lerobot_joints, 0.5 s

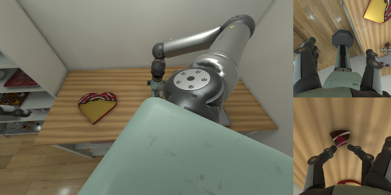R joints 69 104 -94 124 -67 -9 -14, 266 -498 853, -1 1 -100, -54 84 1, 27, tips 0 -24 145, 23 102 129, 0 22 147, -23 101 131. L joints 147 19 -109 111 -71 51 -89, 408 48 1225, 0 0 -100, 0 -100 0, 126, tips 0 76 145, 23 -74 147, 0 -74 147, -23 -74 147. Torso joints 747. Base. Head -60 54. Camera 90 -65 1463, 29 -50 -81, -87 -50 0
{"right_j1.pos": 69.2, "right_j2.pos": 103.5, "right_j3.pos": -94.0, "right_j4.pos": 124.4, "right_j5.pos": -67.3, "right_j6.pos": -8.9, "right_j7.pos": -14.1, "right_grip.pos": 22, "right_thumb_x.pos": 0.0, "right_thumb_y.pos": -23.5, "right_thumb_z.pos": 144.7, "right_index_x.pos": 23.0, "right_index_y.pos": 102.4, "right_index_z.pos": 129.2, "right_middle_x.pos": 0.0, "right_middle_y.pos": 21.7, "right_middle_z.pos": 146.6, "right_ring_x.pos": -23.0, "right_ring_y.pos": 100.6, "right_ring_z.pos": 131.1, "left_j1.pos": 147.3, "left_j2.pos": 18.7, "left_j3.pos": -108.7, "left_j4.pos": 110.5, "left_j5.pos": -71.2, "left_j6.pos": 50.9, "left_j7.pos": -88.6, "left_grip.pos": 100, "left_thumb_x.pos": 0.0, "left_thumb_y.pos": 75.7, "left_thumb_z.pos": 144.9, "left_index_x.pos": 23.0, "left_index_y.pos": -74.0, "left_index_z.pos": 146.6, "left_middle_x.pos": 0.0, "left_middle_y.pos": -74.0, "left_middle_z.pos": 146.6, "left_ring_x.pos": -23.0, "left_ring_y.pos": -74.0, "left_ring_z.pos": 146.6, "t1.pos": 746.7, "forward.pos": 0.0, "left.pos": 0.0, "turn_left.pos": 0.0, "pan.pos": -60.1, "tilt.pos": 54.4}

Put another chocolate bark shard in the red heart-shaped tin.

{"right_j1.pos": 68.7, "right_j2.pos": 105.3, "right_j3.pos": -94.2, "right_j4.pos": 123.6, "right_j5.pos": -66.4, "right_j6.pos": -8.1, "right_j7.pos": -18.2, "right_grip.pos": 22, "right_thumb_x.pos": 0.0, "right_thumb_y.pos": -23.2, "right_thumb_z.pos": 144.7, "right_index_x.pos": 23.0, "right_index_y.pos": 102.7, "right_index_z.pos": 128.9, "right_middle_x.pos": 0.0, "right_middle_y.pos": 21.8, "right_middle_z.pos": 146.6, "right_ring_x.pos": -23.0, "right_ring_y.pos": 102.9, "right_ring_z.pos": 129.5, "left_j1.pos": 147.2, "left_j2.pos": 18.7, "left_j3.pos": -108.8, "left_j4.pos": 110.5, "left_j5.pos": -71.2, "left_j6.pos": 50.9, "left_j7.pos": -88.7, "left_grip.pos": 100, "left_thumb_x.pos": 0.0, "left_thumb_y.pos": 75.7, "left_thumb_z.pos": 144.9, "left_index_x.pos": 23.0, "left_index_y.pos": -74.0, "left_index_z.pos": 146.6, "left_middle_x.pos": 0.0, "left_middle_y.pos": -74.0, "left_middle_z.pos": 146.6, "left_ring_x.pos": -23.0, "left_ring_y.pos": -74.0, "left_ring_z.pos": 146.6, "t1.pos": 746.7, "forward.pos": -0.1, "left.pos": 0.0, "turn_left.pos": 0.0, "pan.pos": -60.0, "tilt.pos": 54.4}
